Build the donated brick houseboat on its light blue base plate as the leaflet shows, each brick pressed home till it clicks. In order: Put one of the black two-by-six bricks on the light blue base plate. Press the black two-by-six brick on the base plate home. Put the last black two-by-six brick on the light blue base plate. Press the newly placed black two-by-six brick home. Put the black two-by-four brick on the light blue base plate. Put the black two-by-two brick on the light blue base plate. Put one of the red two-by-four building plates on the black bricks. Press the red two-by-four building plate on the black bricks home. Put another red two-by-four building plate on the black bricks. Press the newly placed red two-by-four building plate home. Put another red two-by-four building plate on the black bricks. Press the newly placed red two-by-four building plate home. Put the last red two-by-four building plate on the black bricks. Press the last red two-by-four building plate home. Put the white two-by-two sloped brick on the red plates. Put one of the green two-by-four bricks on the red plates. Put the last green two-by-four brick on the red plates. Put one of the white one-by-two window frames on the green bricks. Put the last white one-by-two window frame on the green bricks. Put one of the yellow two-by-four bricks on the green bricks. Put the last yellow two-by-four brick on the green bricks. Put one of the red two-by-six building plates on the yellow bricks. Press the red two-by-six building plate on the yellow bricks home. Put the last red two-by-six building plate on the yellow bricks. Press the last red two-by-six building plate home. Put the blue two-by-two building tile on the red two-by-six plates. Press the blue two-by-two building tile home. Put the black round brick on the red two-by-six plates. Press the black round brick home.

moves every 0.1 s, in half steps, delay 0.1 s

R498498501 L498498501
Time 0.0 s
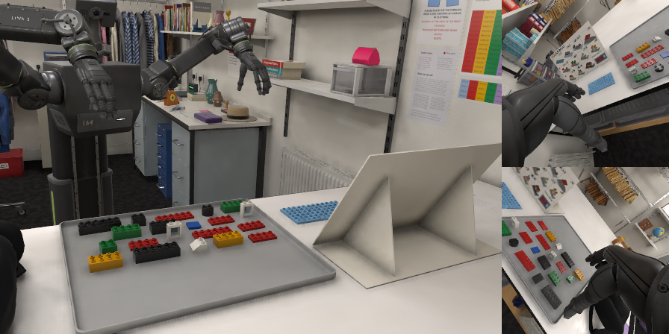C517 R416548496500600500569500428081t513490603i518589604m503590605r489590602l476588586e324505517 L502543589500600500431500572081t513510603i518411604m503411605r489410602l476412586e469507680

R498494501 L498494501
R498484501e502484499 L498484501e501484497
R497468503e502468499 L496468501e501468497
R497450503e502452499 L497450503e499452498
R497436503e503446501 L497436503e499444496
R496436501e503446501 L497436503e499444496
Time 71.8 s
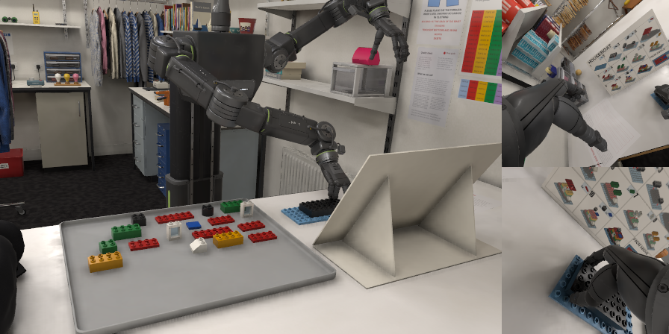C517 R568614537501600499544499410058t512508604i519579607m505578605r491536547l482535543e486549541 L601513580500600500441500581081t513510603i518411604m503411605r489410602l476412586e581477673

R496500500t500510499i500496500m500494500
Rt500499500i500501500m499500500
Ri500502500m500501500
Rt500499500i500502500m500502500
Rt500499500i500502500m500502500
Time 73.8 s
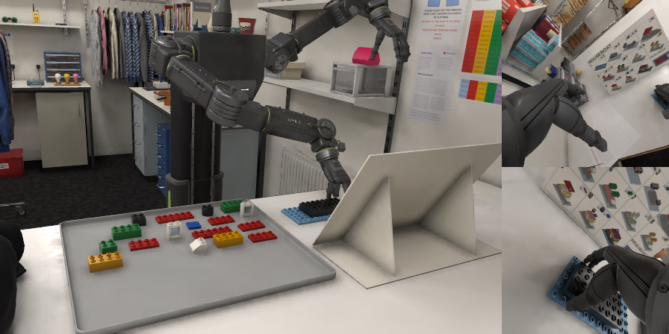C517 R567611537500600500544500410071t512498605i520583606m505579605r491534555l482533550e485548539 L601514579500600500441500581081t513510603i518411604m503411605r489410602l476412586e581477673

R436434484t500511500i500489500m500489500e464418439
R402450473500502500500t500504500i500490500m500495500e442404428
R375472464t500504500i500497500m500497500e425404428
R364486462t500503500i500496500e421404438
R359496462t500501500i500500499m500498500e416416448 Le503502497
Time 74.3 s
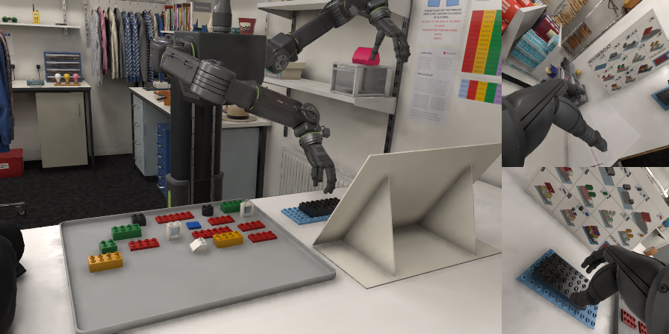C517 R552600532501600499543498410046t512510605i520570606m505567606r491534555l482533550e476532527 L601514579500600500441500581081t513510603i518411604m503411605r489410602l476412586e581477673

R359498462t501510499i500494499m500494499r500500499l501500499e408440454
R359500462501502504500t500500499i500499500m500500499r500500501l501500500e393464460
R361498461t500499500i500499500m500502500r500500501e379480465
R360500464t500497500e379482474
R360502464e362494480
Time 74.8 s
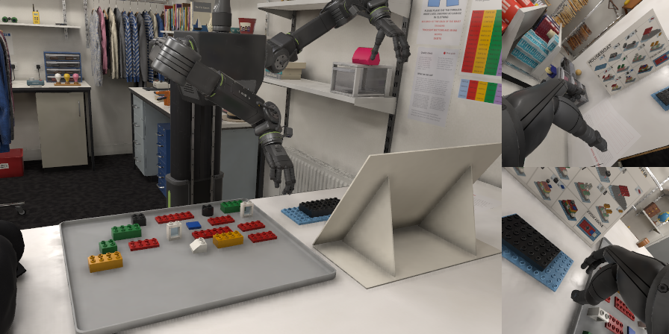C517 R523600523500600499543499410042t513512604i520567605m505566605r492534556l483533550e455519517 L601514579500600500441500581081t513510603i518411604m503411605r489410602l476412586e581478673

R360500464501502502500e360498491
R361500461e353500502
R362500463e346506516
R364502464e333524534 Le500498494
R364500464502502499500e326532554
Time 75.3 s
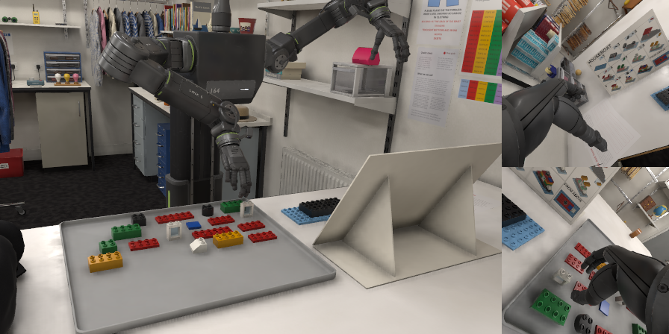C517 R494600515500600499542499409042t513512604i520567605m505567605r492534556l483533550e424518515 L601514579500600500441500581081t513510603i518411604m503411605r489410602l476412586e581478673

R362500465e335532572
R362498463500502500500e346518584
R364500464e360512594
R364500464
R367500465
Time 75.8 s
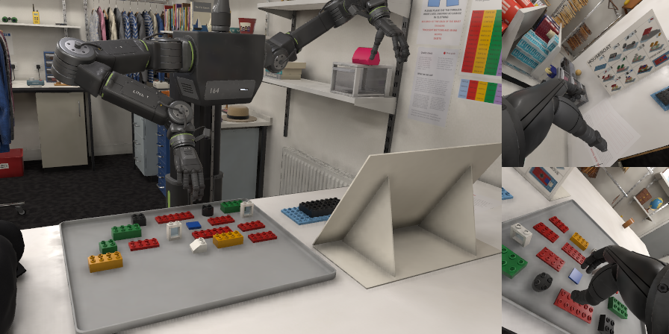C517 R465600507500600500541500409042t513512604i520567605m505567605r492534556l483533550e389524530 L601513579500600500441500581081t513510603i518411604m503411605r489410602l476412586e581477673

R371502466
R378508467500502500500
R398518473
R419526477
R447532486
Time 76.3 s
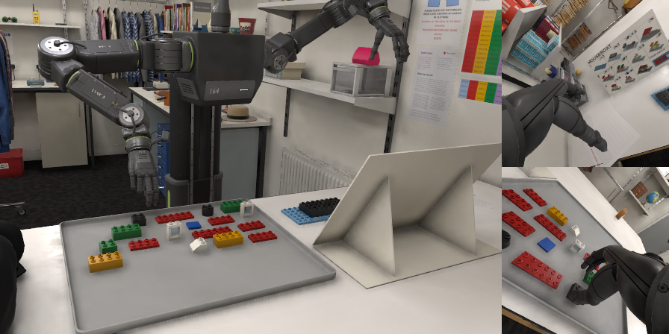C517 R440602499500600500541500409042t513512604i520567605m505567605r492534556l483533550e370524550 L601513579500600500441500581081t513510603i518411604m503411605r489410602l476412586e581478673

R470530494
R487520501
R496510501
R499502503
hold
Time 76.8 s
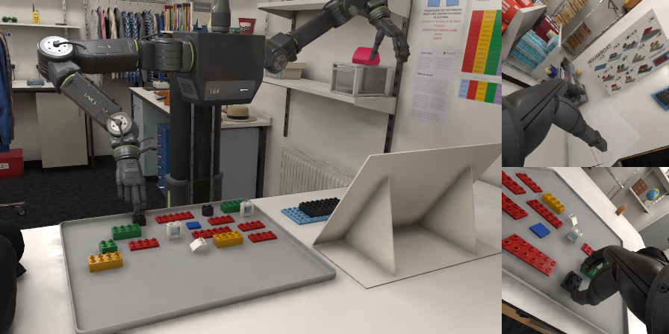C517 R435607498500600500541500409042t513512604i520567605m505567605r492534556l483533550e369524552 L601514579500600500441500581081t513510603i518411604m503411605r489410602l476412586e581478673

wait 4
R501498502
R503498503
hold
hold
hold
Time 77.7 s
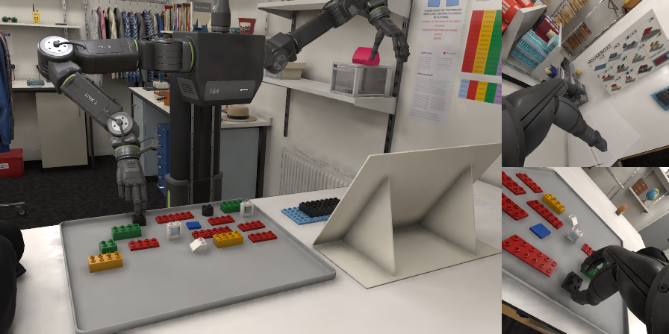C517 R435607498500600500540500409042t513512604i520567605m505567605r492534556l483533550e369524552 L601514579500600500441500581081t513510603i518411604m503411605r489410602l476412586e581478673

hold
R503510501
R504520500
R504528500
R503530501
R501526502
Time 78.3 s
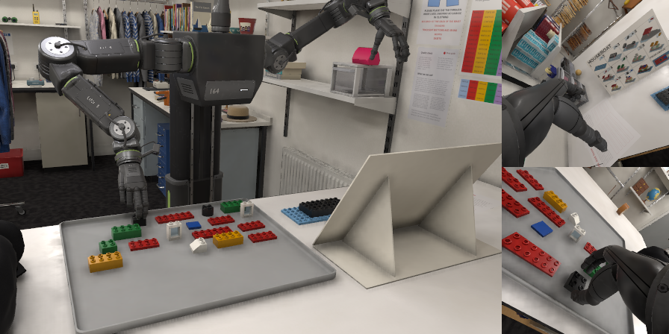C517 R436610498500600500540500409042t513512604i520567605m505567605r492534556l483533550e370524550 L601514579500600500441500581081t513510603i518411604m503411605r489410602l476412586e581478673

R499520503
R499512503
hold
hold
Rt500503500i500497500m500497500
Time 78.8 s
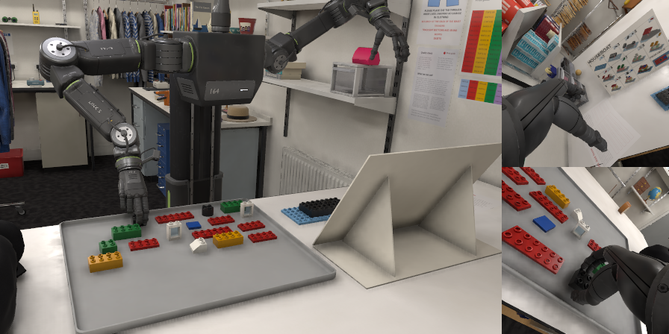C517 R436614498500600500540500409042t513512604i520567605m505567605r492534556l483533550e372525547 L601514579500600500441500581081t513510603i518411604m503411605r489410602l476412586e581478673

Rt500505500i500495500m500495500
Rt500505500m500495500
Rt500504500i500495500m500495500
Rt500504500i500496500m500495500
Ri500496500m500495500
Rt500498500i500496500m500499500
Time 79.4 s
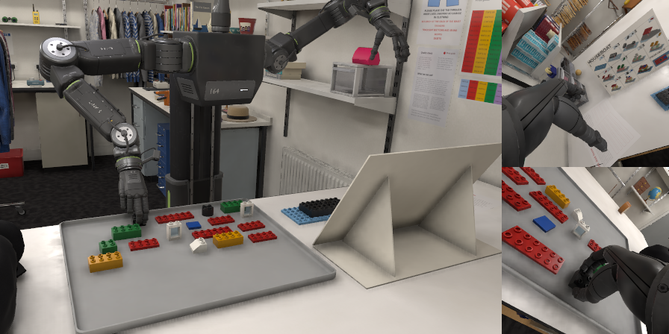C517 R436614498500600500540500409030t513518604i520560605m505560605r492534556l483533550e372525547 L601514579500600500441500581081t513510603i518411604m503411605r489410602l476412586e581478673

Rt500506499i500498500m500497499r500500499
Rt501518496i499494499m500492497r500500498l500500498
Rt503529491i498489497m500488495r500500497
Rt503529490i498487496m499486494l500500498
Rt503529489i498485495m499484494r500500498l500500498
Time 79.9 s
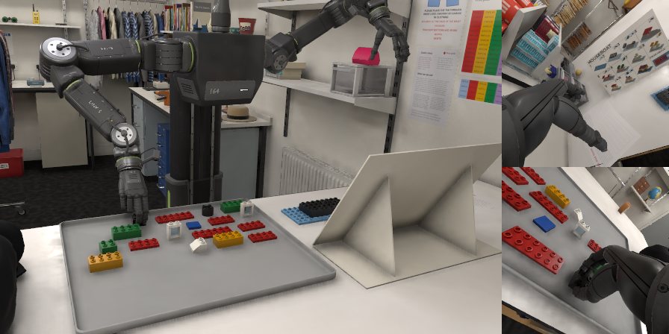C517 R436614498500600500540500409026t513520604i520559605m505558605r492534554l482533549e372525547 L601514579500600500441500581081t513510603i518411604m503411605r489410602l476412586e581478673

Rr500500498
Rr500500498l501500498
Rt502529489m500485494r500500498
hold
R499496503r500500498l500500498
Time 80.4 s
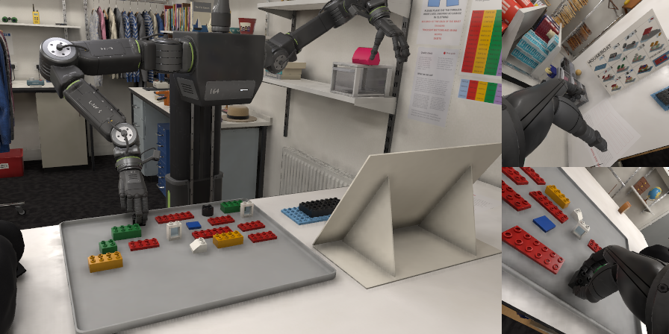C517 R436614498500600500540500409026t513520604i519558605m505558605r492534551l483533546e372525547 L601514579500600500441500581081t513510603i518411604m503411605r489410602l476412586e581478673

R499484503
R501468502
R505446502i499485496r500501498l500501499
R515430507
R548430514
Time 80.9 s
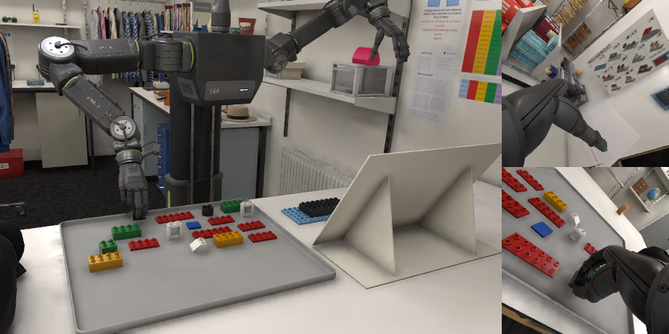C517 R436608498500600500540500408026t513520604i519558605m505558605r492534548l482534544e371524549 L601514579500600500441500581081t513510603i518411604m503411605r489410602l476412586e581478673

R583444522
R613466527
R627482529
R632492531500498500500
R630496532
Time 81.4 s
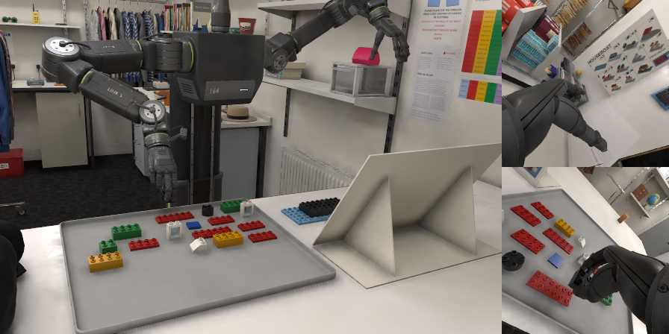C517 R456599502500600500540500408026t513520604i519558605m505558605r492535548l482534543e376524541 L601514579500600500441500581081t513510603i518411604m503411605r489410602l476412586e581478673

R629498534500498500500
R629498534
R631500534
R631500534500498500500e637514437
R630500532e641508448
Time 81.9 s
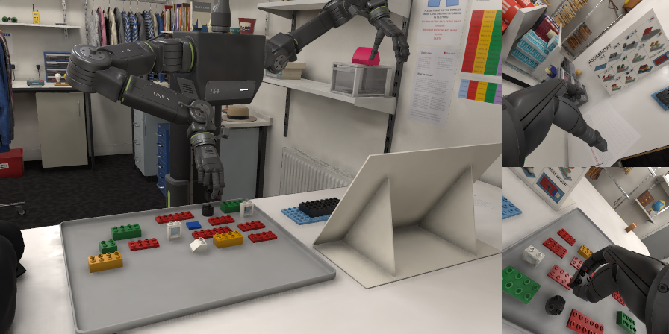C517 R483599509499600500541500409026t513520604i519558605m505558605r492535548l482534543e400527523 L601514579500600500441500581081t513510603i518411604m503411605r489410602l476412586e581478673

R630498532
R630498532499498498500
R631498534e648496484
R628498533e652474494
R627498531e659458506
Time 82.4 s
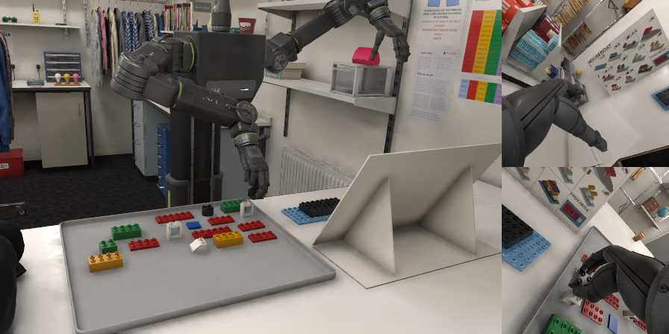C517 R512599516499600500542501409026t513520604i519558605m505558605r492535548l482534543e430529515 L601514579500600500441500581081t513510603i518411604m503411605r489410602l476412586e581477673

R620502529t501529489r500501499l500501499e641468517
R611508528499498498500e628488526
R590518523
R568528517499498498500
R538532509
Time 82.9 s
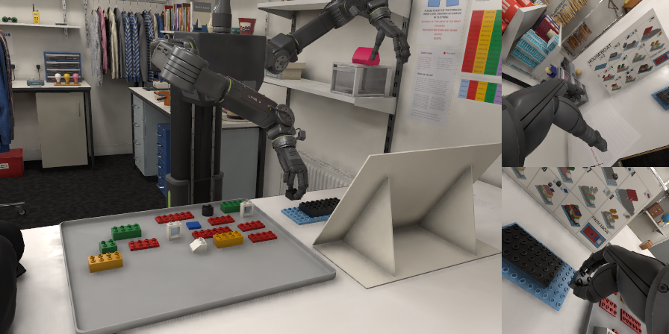C517 R536601521499600500543500410026t512520604i519558605m505558605r492535547l482535542e459524518 L602514579500600500441500581081t513510603i518411604m503411605r489410602l476412586e581478673

R517530504
R503522501
R498510501
hold
hold
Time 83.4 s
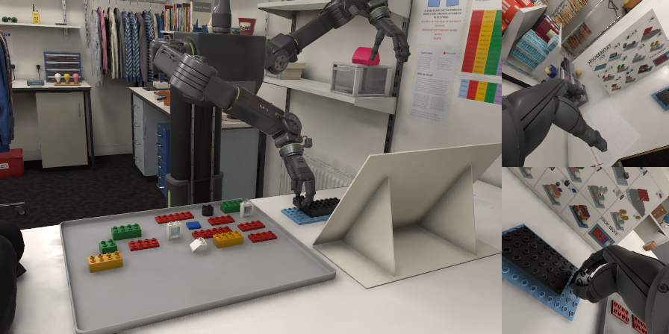C517 R540606522500600500543500410026t512520604i519558605m505558605r492535547l482535542e465528520 L601514579500600500441500581081t513510603i518411604m503411605r489410602l476412586e581478673

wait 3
R494498500
hold
hold
R496500500
hold
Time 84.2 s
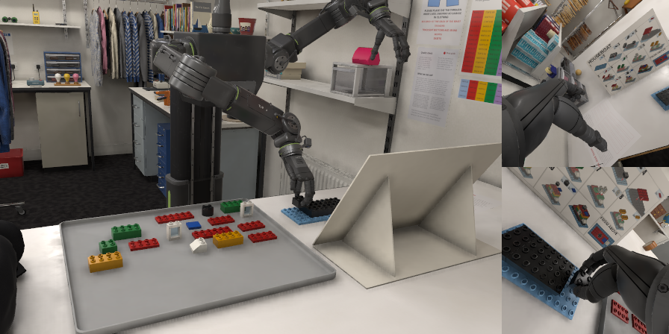C517 R539606522500600500543500410026t512520604i519558605m505558605r492535547l482535542e465528520 L601514579500600500441500581081t513510603i518411604m503411605r489410602l476412586e581478673

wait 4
R498510501
R498520501500498500500
R498528501
R498524501
R499516503
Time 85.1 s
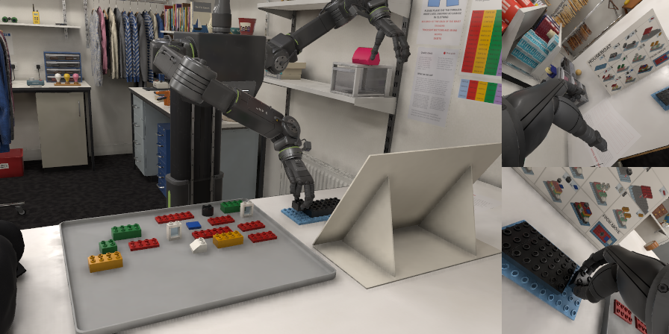C517 R539609522500600500544500410026t512520604i519558605m505558605r492535547l482535542e465530521 L601514579500600500441500581081t513510603i518411604m503411605r489410602l476412586e581478673

R501508504
hold
Rt503529489r499501500
R498502501
R496506501
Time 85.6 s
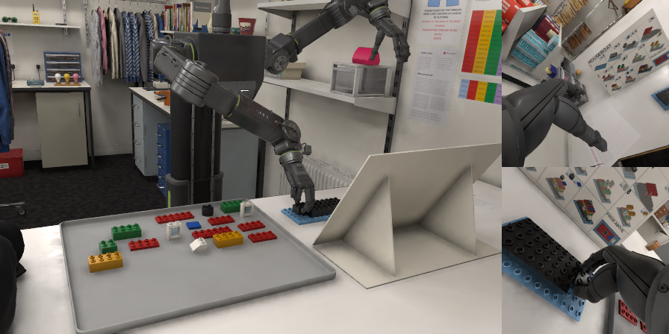C517 R540611522500600500544500410026t512520604i519558605m505558605r492536547l482535542e466532521 L601514579500600500441500581081t513510603i518411604m503411605r489410602l476412586e581478673

R496514500
R496518500
R496520501
R496524500e507510506
hold
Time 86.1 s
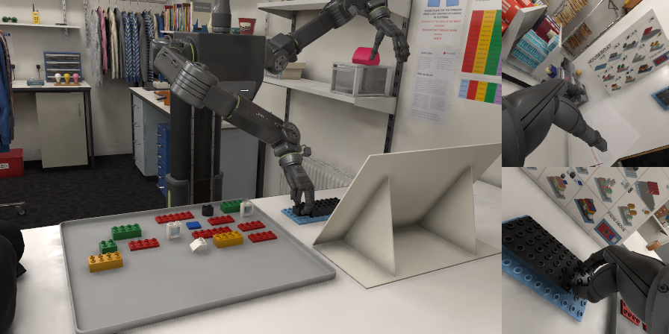C517 R540613522500600500544500410026t512520604i519558605m505558605r491536547l482535542e466533522 L601513579500600500441500581081t513510603i518411604m503411605r489410602l476412586e581478673

hold
R496518501
hold
hold
hold
hold
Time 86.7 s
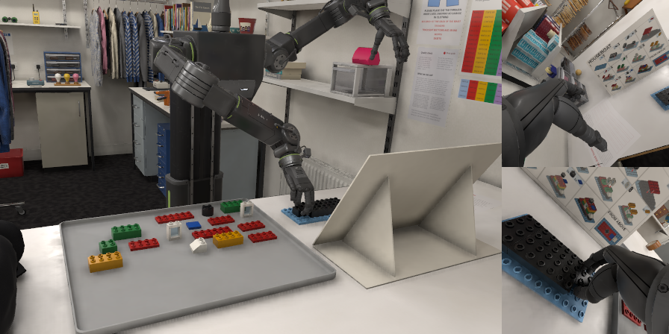C517 R540614522500600499544499410026t512519604i519558605m505558605r491536547l482535542e466533522 L601514579500600500441500581081t513510603i518411604m503411605r489410602l476412586e581477673

R496508501
R496500501t503523493i499489497m500489496
Rt501508498i500496499m500496499
R496500501t500499500i500501500m500501500
Rt500499500
Rt500499500i500502500m500502500
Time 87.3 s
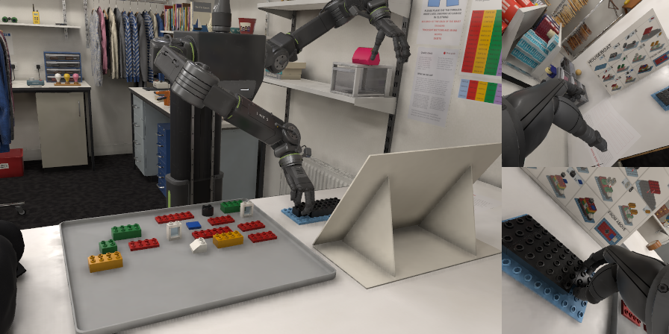C517 R540613522500600500544500410028t512518604i519558605m505558605r491536547l482535542e466533522 L601514579500600500441500581081t513510603i518411604m503411605r489410602l476412586e581477673

Rt500499500i500502500m500502500
Rt500495500i500506500m500505500r500499501l500499501
Ri500507500m500506500l501498502
Rt500497500m500503500r500498505l500499503
Ri500502500m500501500r500499504l500499503
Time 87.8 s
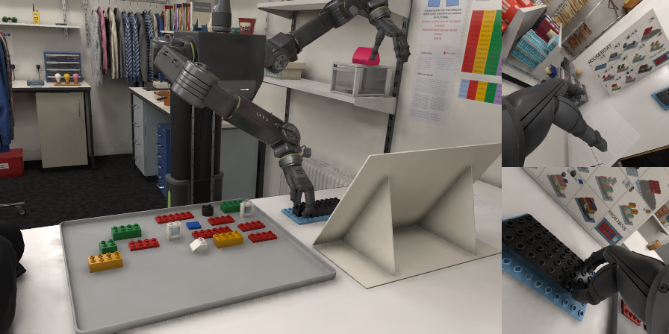C517 R540613522500600500544500410038t512513604i519564605m505564605r491535548l482534543e466533522 L601514579500600500441500581081t513510603i518411604m503411605r489410602l476412586e581477673

Rt501501500l500499505
Rr500500502
Rl501500503
Rr500500502
hold
